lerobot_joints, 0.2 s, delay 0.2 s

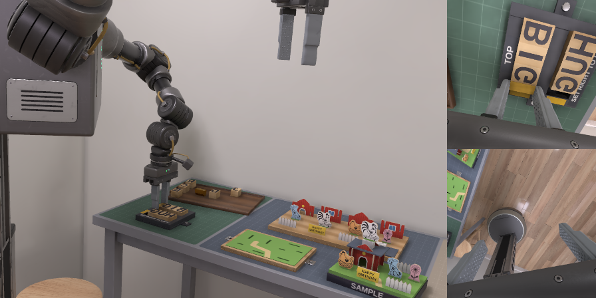R joints -30 143 53 109 -80 44 151, 447 -318 519, 0 0 -100, 0 -100 0, 110. L joints 67 57 -114 124 -57 -34 108, 303 351 31, 1 0 -100, -65 -76 -1, 35. Torso joints 881. Base. Camera 173 -1099 548, 20 95 -23, 98 -19 7
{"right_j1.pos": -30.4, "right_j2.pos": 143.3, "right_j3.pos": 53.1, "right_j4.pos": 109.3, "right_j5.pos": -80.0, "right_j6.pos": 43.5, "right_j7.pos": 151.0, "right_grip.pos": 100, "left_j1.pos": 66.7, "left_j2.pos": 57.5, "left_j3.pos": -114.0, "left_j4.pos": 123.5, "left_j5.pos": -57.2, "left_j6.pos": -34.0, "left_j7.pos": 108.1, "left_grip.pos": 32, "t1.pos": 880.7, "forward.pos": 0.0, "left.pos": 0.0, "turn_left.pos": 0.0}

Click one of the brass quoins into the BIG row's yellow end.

{"right_j1.pos": -30.5, "right_j2.pos": 143.7, "right_j3.pos": 53.1, "right_j4.pos": 108.8, "right_j5.pos": -80.1, "right_j6.pos": 43.7, "right_j7.pos": 150.8, "right_grip.pos": 100, "left_j1.pos": 66.1, "left_j2.pos": 57.0, "left_j3.pos": -114.0, "left_j4.pos": 122.4, "left_j5.pos": -56.7, "left_j6.pos": -33.7, "left_j7.pos": 107.5, "left_grip.pos": 30, "t1.pos": 879.5, "forward.pos": 0.1, "left.pos": 0.0, "turn_left.pos": 0.0}
